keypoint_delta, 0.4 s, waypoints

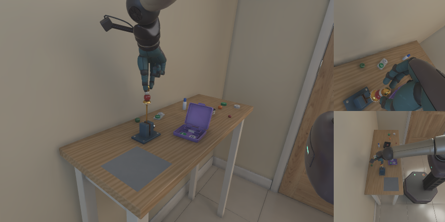R -56 138 584, 0 100 -1, 12 1 99, 23, tips 15 28 124, 24 66 125, 6 66 125, -10 40 62, -22 40 55. Base. Camera 322, 2 35 94, 100 -5 0

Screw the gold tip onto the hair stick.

R501501496536501511464500497t500500500i500501500m501500500r500500504l500500503 B500500500
